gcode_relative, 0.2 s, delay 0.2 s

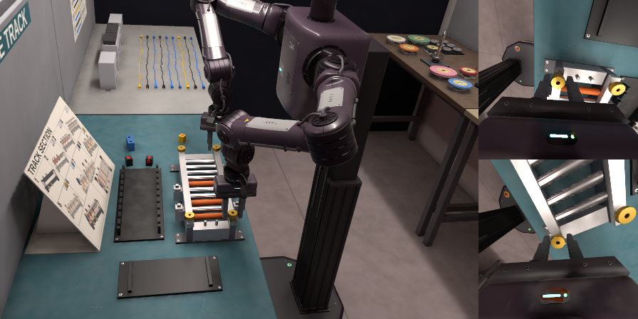R 318 -89 87, 0 0 -100, 95 -33 0, 33. L 318 271 87, 0 0 -100, 100 5 0, 33. Base. Camera 533 1241 898, -19 -82 -53, -98 17 8

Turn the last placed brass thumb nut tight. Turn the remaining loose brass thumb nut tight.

T1 G91 G1 X-0.6 Y-0.7 Z-0.6 A0.3 B-0.3 C24.6 S33.5
T2 G91 G1 X0.2 Y0.1 Z0.2 A0.0 B0.0 C24.2 S33.1
